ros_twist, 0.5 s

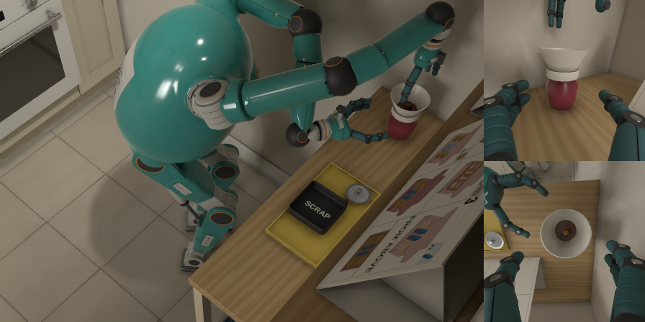R 620 -103 214, 0 0 -100, 63 78 0, 126, tips 0 -72 145, 12 71 147, -12 71 147. L 521 -129 87, 95 32 -5, 32 -95 -1, 107, tips 0 63 146, 12 -62 146, -12 -62 146. Base. Camera 153 -1380 1516, 0 61 -80, 100 3 2

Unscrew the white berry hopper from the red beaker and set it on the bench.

right_twist: {linear: {x: -0.007, y: 0.011, z: -0.034}, angular: {x: 0.00, y: 0.00, z: 0.03}}
right_gripper: {position: 0.126}
right_thumb: {thumb_x: 0.000, thumb_y: 0.000, thumb_z: 0.000}
right_index: {index_x: 0.000, index_y: 0.000, index_z: 0.000}
right_middle: {middle_x: 0.000, middle_y: 0.000, middle_z: 0.000}
left_twist: {linear: {x: 0.066, y: 0.031, z: -0.077}, angular: {x: 0.00, y: 0.00, z: 0.00}}
left_gripper: {position: 0.107}
left_thumb: {thumb_x: 0.000, thumb_y: 0.000, thumb_z: 0.000}
left_index: {index_x: 0.000, index_y: 0.000, index_z: 0.000}
left_middle: {middle_x: 0.000, middle_y: 0.000, middle_z: 0.000}
cmd_vel: {linear: {x: 0.000, y: 0.000}, angular: {z: 0.000}}
